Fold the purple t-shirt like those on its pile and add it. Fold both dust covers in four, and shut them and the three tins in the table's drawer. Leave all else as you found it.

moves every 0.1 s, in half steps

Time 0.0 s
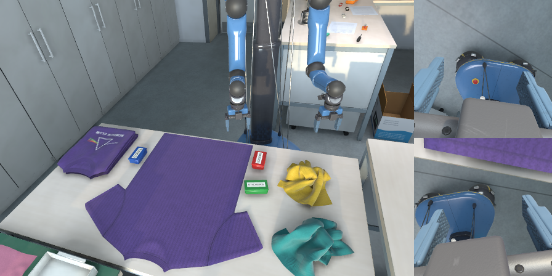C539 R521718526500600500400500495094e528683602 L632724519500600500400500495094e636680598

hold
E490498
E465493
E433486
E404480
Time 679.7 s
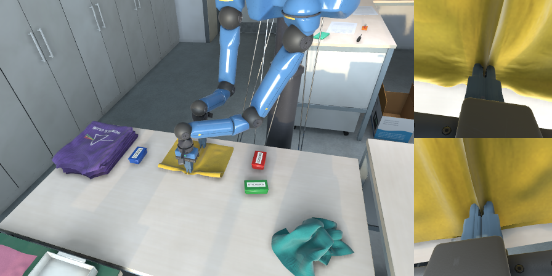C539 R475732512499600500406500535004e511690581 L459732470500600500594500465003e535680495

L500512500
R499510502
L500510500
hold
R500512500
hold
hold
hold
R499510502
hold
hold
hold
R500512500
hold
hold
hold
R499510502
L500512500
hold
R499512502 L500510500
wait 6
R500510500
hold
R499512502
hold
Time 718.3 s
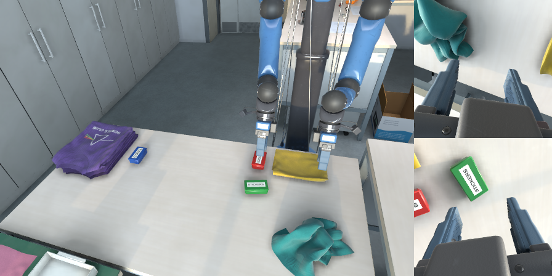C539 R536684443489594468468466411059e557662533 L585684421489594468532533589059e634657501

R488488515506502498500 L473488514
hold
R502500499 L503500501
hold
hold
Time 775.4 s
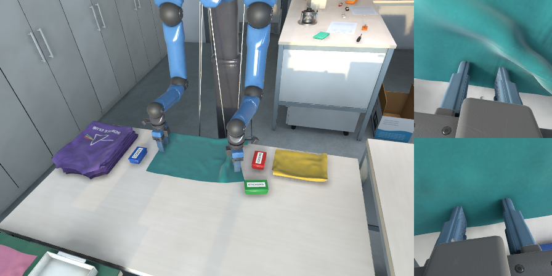C539 R424732516500600500471500404047e446681592 L514732470500600500495500600034e543679545

R500506500500500500497 L500506500
R497506499500502500508 L499508496
R494506496 L496506495500502500500
R491506493 L494506489500506500500
R488506489 L491506486500508500500
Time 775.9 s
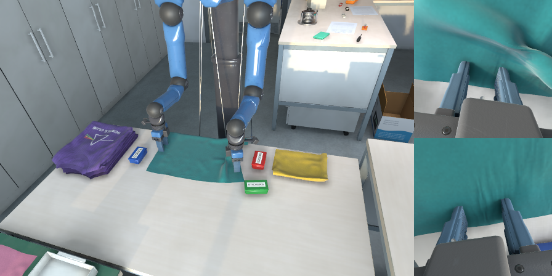C539 R423732515500600500470500404045e446681591 L514732469500600500497500600034e542679544

R487506488 L490504484500510500500
R486506486500502500500 L489504481500510500500
R486506486 L490504478500510500500
R484506484500502500500 L490504478500512500500
R486506484 L489504476500512500500
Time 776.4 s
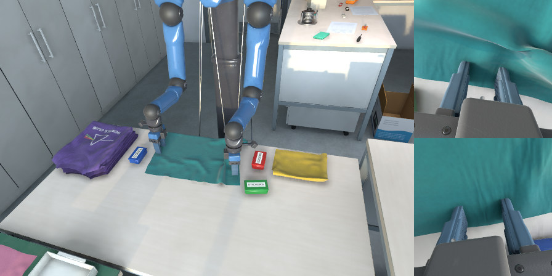C539 R420732512500600500469500405045e444681587 L511732465500600500507500600034e540678539

R487506481500502500500 L491506474500512500500
R487506481 L489504470500514500500
R487506481500502500500 L491504469500514500500
R486506479 L492506467501512502500
R488506479500502500500 L492506467501510502500
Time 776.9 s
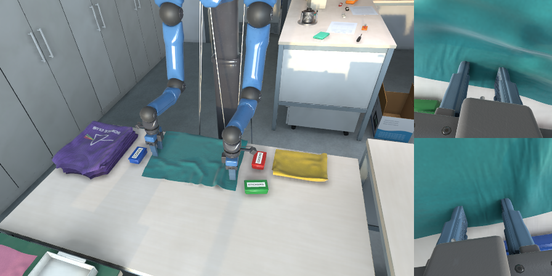C539 R417732507500600500468500405045e442680582 L509732457500600500519500598034e538675532

R488506479 L492506467500508500500
R488506479 L494504464500508500500
R490506478500502500500 L495504462500508500500
R490506478 L495506462500508500500
R493506479 L496506463500508500500
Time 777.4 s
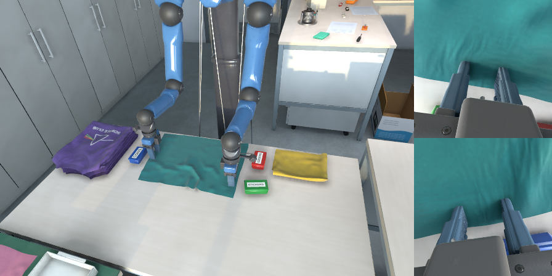C539 R414732502500600500467500406045e440678577 L507732448500600500527500596034e535670523

R493506481500502500500 L496506465500508500500
R493506481 L496504465500506500500
R494506483 L497506467500506500500
R497508484 L498506471500506500500
R497508486 L500506475500504500500
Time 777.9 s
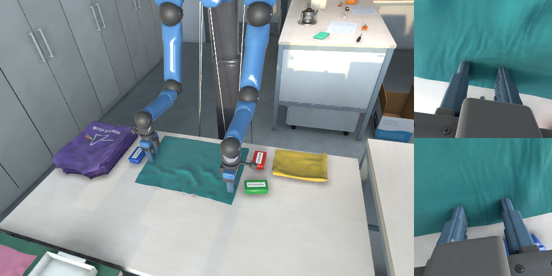C539 R413732497499600500466500406045e439677572 L507732440500600500533500594034e533665514

R497506491 L500506483
R498506494 L499506490
R499506496499502498500
hold
R499506498500500500500
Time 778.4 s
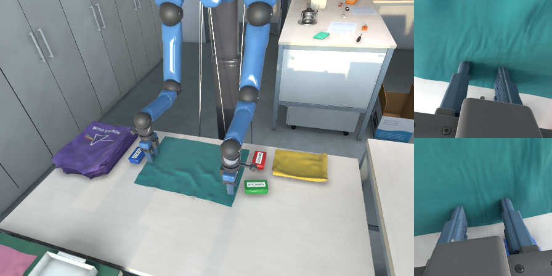C539 R413732496500600500465500406045e439677571 L506732438500600500534500594034e532663512

L500498500
L501490502
L501486504501502502503
L503484509
L508486523500502500507
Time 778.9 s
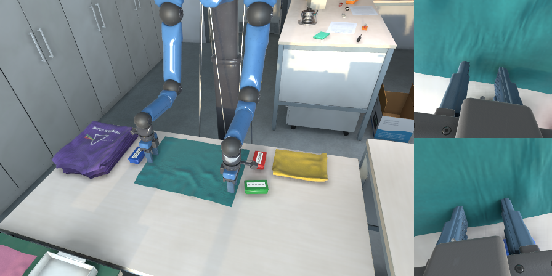C539 R413732496500600500465500406045e439677571 L507729439500600500534500594037e533665514

L511492538
L516498552500500500503
L520500563
L517502560
L512502547
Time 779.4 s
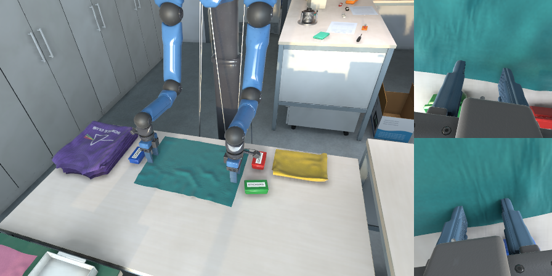C539 R413732496500600500465500406045e439677571 L512728453500600500535501594044e538674529

L509504533
L507512521
L505516513
L501514508
L499510504
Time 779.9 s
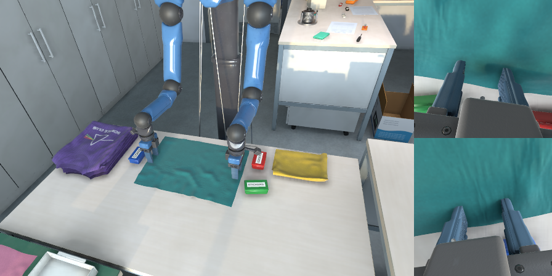C539 R413732496500600500465500406045e439676571 L513731459500600500535500594044e540676535

hold
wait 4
L499502498
hold
L499500498
hold
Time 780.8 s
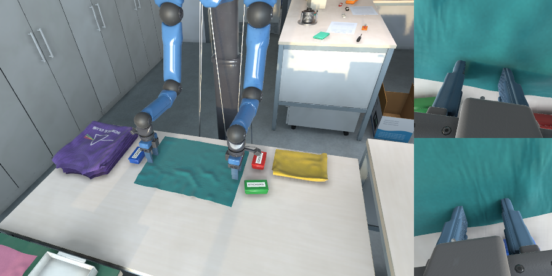C539 R413732496500600500465500406045e439676571 L513731459500600500535500594044e540676534

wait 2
R500508500 L500504500
R500510500 L500506500
L500506500
L499508498
hold
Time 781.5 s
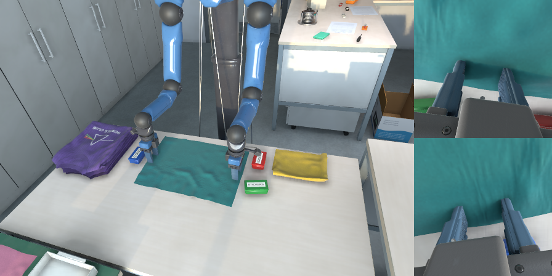C539 R413732496500600500465500406045e439676571 L513732459500600500535500594044e540676534

hold
L500510500
R500512500
hold
R500510500500500500494 L500510500500500500495
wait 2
R500512500
hold
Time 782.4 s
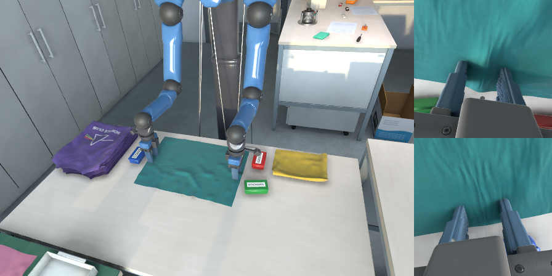C539 R413732496499600500465500406040e439676571 L513732459500600499535501594040e540676535

hold
R497510499499500498494 L499510498501500502495
hold
R500510500500502500495 L499510498502500499494
R500512500
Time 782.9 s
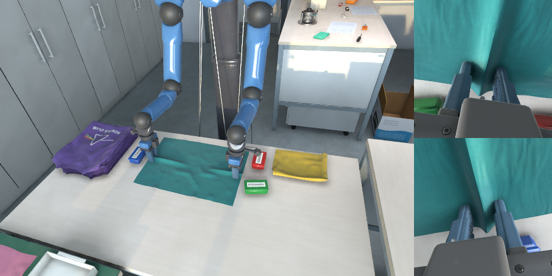C539 R413732496500600500465500406029e439676571 L513732459500600500535500594029e540676534

R499512498502500499495 L498510501500500500495
hold
R500510500500500500494 L500510500500500500494
hold
R500512500499500498495 L500510500503500501495
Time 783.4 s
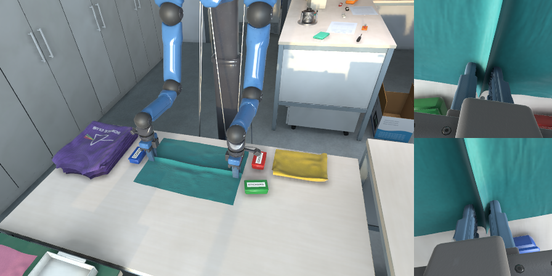C539 R413732496499600500465500406019e439676571 L513732459500600499535501594019e540676534

hold
R500512500502500499495 L500510500500500500495
hold
R498510501500500500495 L499510503502500499495
R498512501500500500495 L498510501502500499495
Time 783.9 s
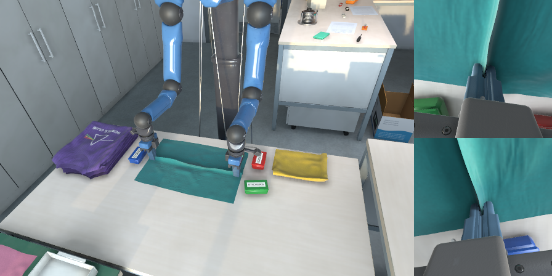C539 R413732496500600500466500406003e439676571 L513732459500600499535501594003e540676534

R501512502 L500510500
hold
hold
L500512500
hold
hold
L500510500
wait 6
L500512500
hold
hold
L500510500
hold
hold
hold
hold
hold
L500512500
hold
hold
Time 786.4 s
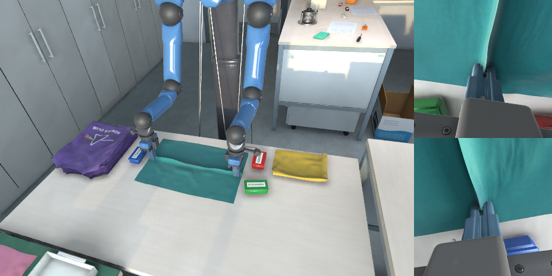C539 R413732496499600500466499406003e439676571 L513732459500600499535500594003e540676534

L500510500
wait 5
L500512500
hold
hold
L500510500
hold
hold
hold
hold
L500512500
hold
hold
L500510500
hold
hold
hold
hold
L500512500
hold
hold
L500510500
hold
hold
hold
hold
L500512500
hold
hold
L500510500
hold
hold
hold
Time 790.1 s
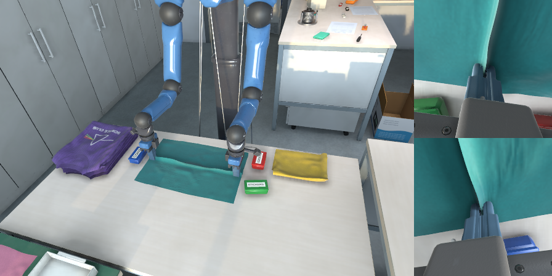C539 R413732496499600500466499406003e439676571 L513732459500600500535500594003e540676534

R501500502499500498500 L500498500499500503500
R501486502496500499500 L500486500495500504500
R497470499492500503500 L499472498492500503500
R499460498492500503500 L497460499492500503500
R500456500491500503500 L498454501491500503500
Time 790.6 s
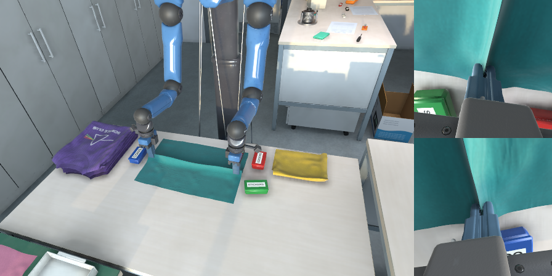C539 R412727495498600495466495406003e439677573 L513726458498600495535506594003e541677537

R499452498489500504500 L499452498489500504500
R499450496489500504500 L499452496489500506500
R499450496489500504500 L499450496489500506500
R498448494487500505500 L497448492487500505500
R497446491485500505500 L497446491485500505500
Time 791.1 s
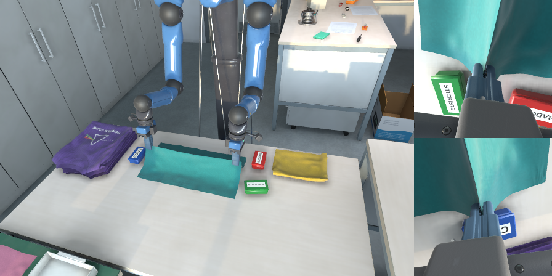C539 R412714495495599485466484407003e440678576 L513714458493599485534516593003e542678540

R495446487485500505500 L495446487485500505500
R495448485485500505500 L495448485485500505500
R493450481485500505500 L493450481485500505500
R493454479487500505500 L493454479487500505500
R493458479489500504500 L493458479487500505500
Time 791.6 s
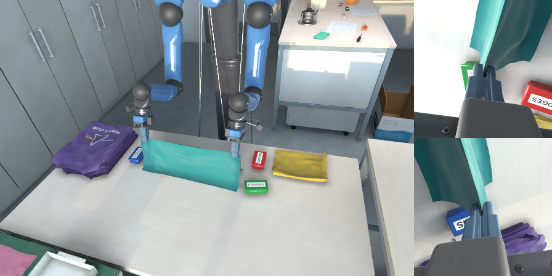C539 R410698490489595470467468411003e440678575 L511698453488595470533533589003e541678539

R492462484489500504500 L494462483489500504500
R493466486491500503500 L495466485491500503500
R495472487492500503500 L496474489492500503500
R497486492494500502500 L497486492
L499496498498500501500
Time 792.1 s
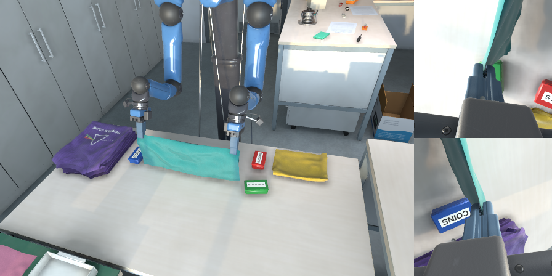C539 R409690486487592462468460414003e439677573 L510690449485592462532540586003e541677536

hold
hold
hold
L500500500
hold
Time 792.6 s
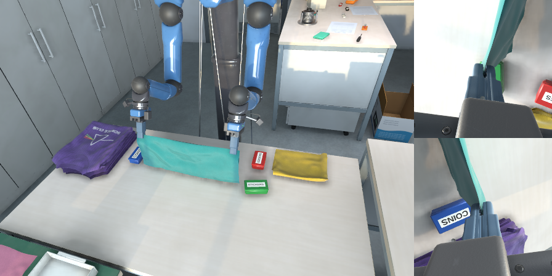C539 R409690486487592462468460414003e439677573 L510690449485591462532541586003e541677537

hold
hold
hold
hold
hold
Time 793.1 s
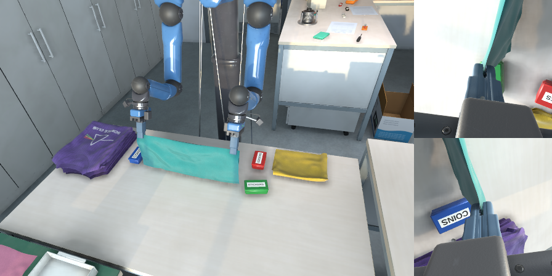C539 R409690486487592462468460414003e439677573 L510690449485591462532541586003e541677537

hold
hold
hold
hold
hold
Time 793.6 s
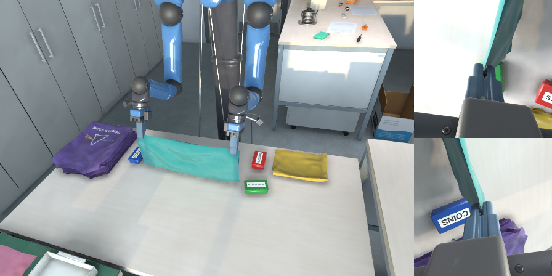C539 R409690486487592462468460414003e439677573 L510690449485591462532541586003e541677537

hold
hold
hold
hold
hold
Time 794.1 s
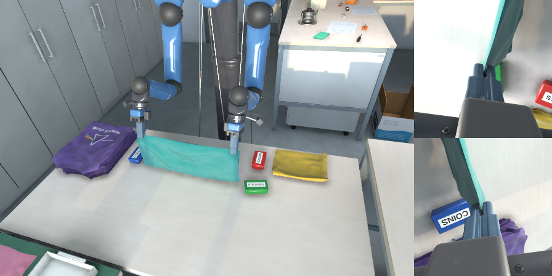C539 R409690486487592462468460414003e439677573 L510690449485591462532541586003e541677537

hold
hold
hold
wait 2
R503502508 L503502508
R507506514498500501500 L505506515498498501500
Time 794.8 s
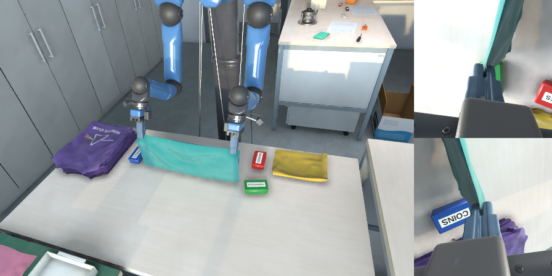C539 R409690486487592462468460414003e440677574 L510690449485591462532541586003e541677537

R509508520 L507508521
R509508525496500501500 L509508525496500501500
R509510525 L509512525
R509512526498500501500 L511512526498500501500
R512514528496500501500 L512514528496500501500
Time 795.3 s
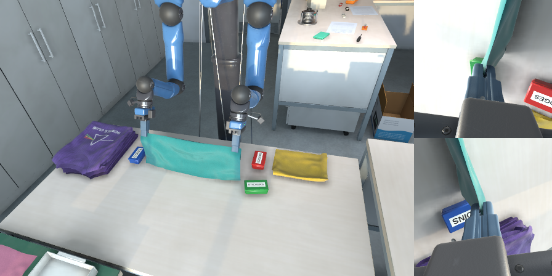C539 R412693493486591460469458415003e443680582 L512693456485590460531543585003e544680546

R513516529496502501500 L511516530
R511516532496502501500 L511518532496500501500
R511518532495500504500 L511518532494500502500
R512520534495500504500 L512520534494500502500
R513522536494500502500 L513522536494500502500
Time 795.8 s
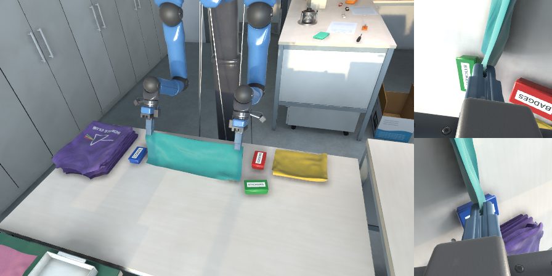C539 R415698502483588456469453417003e447682596 L515699465483588456530547583003e548682559

R512524534494500502500 L515522535494500502500
R512524534494500502500 L514524533496500501500
R513524536494500502500 L512524534494500502500
R512524534494500502500 L512526534492500503500
R512526534494498502500 L512526534492500503500
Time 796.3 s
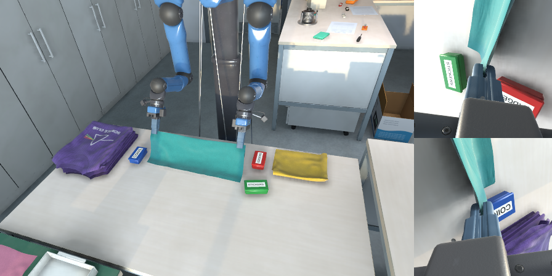C539 R418705511482586452470448420003e452681612 L519706475482585451529552580003e554681575

R514528533492498503500 L512526534494500502500
R511528532492500503500 L512528534494500502500
R511528532492500503500 L513528531492500503500
R511528532492500503500 L513528529492500503500
R511528530494500502500 L511528530492498503500
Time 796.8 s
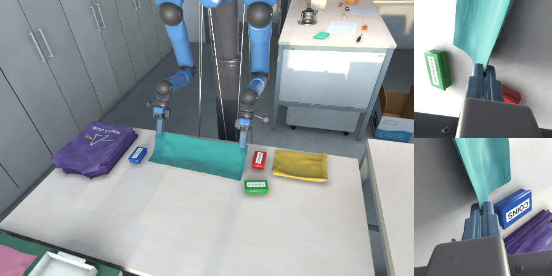C539 R422713521480582446472442423003e458677628 L522713483480582446528558577003e559677590

R510526528494500502500 L511526530492498503500
R512526528492500503500 L510526528492500503500
R511524526492500503500 L509524526494500502500
R509524525494500502500 L509524525494500502500
R508524523496500501500 L508524523
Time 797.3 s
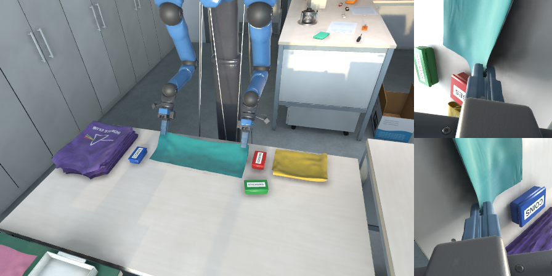C539 R425720528478578441473437427003e461672639 L525721491478578441526563573003e563672602

R507522521496500501500 L509522520496500501500
R507520519 L507520519
R507520519 L506520517
R505518515 L505518515
R504516511 L504516511
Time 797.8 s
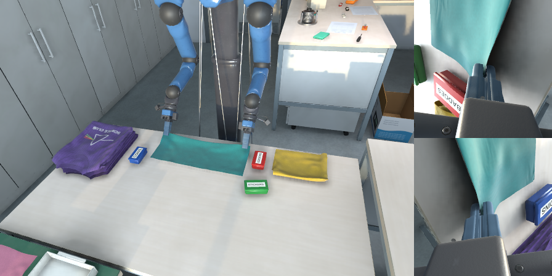C539 R426726533478577440474436428003e462669644 L527726496478576439526565572003e564670607

R503508508
R501502502 L501502502
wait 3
R500500500500500500509 L500500500500500500509
hold
hold
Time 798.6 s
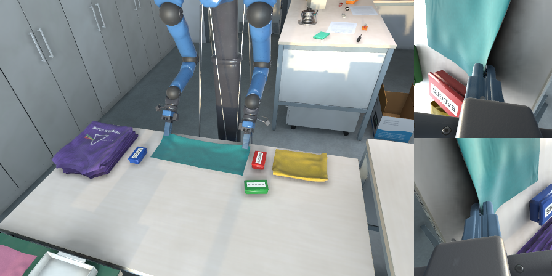C539 R427728534478577440474436428003e462669645 L527728497478576439526564572003e564669608

R500498500
hold
hold
hold
hold
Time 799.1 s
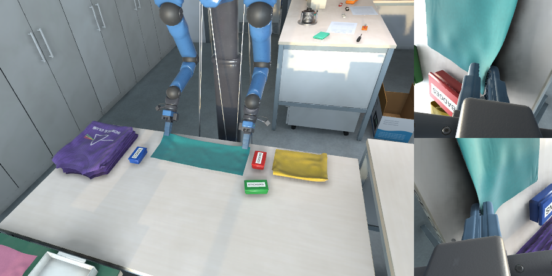C539 R427727534478577440474436428003e462669645 L527728497478576439526564572012e564669608

R500500500
hold
R500500500500500500511 L500498500500500500511
R499496496 L499496496
R497492492500500500511 L497494492500500500522
